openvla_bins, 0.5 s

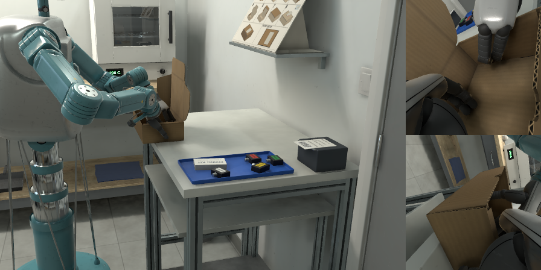R -142 0 1625, 50 76 41, -28 -31 91, 7, tips 15 31 123, 18 53 124, 4 54 123. L -176 -29 1744, -1 95 30, -92 -13 38, 65, tips 15 -7 124, 21 -87 125, 4 -87 125. Base. Camera 1442, 1 -95 -30

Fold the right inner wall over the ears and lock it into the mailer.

128 128 128 128 129 124 0 128 132 126 128 124 127 129 124 127 128 128 128 128 128 128 171 128 128 128 128 128 128 128 128 128 128 128 128
